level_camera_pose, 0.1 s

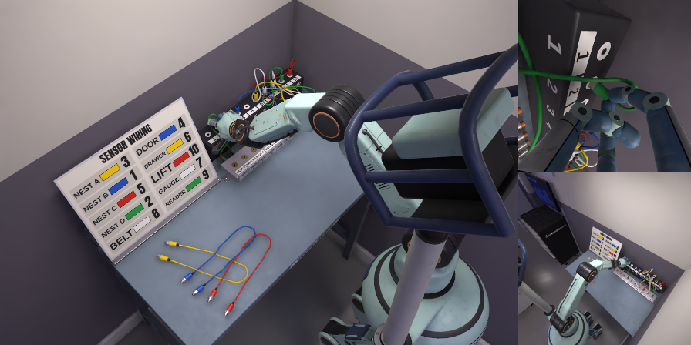R -129 1126 1044, -45 56 70, -28 -83 48, 19, tips 0 28 100, 9 9 144, -7 9 143. Base. Camera 1240, 0 80 60, 100 0 0
R468782511455556570472417548019t500500500i500500500m500500500 B500500500

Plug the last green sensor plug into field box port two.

R467783511456557569471418550002i485490491m515488490
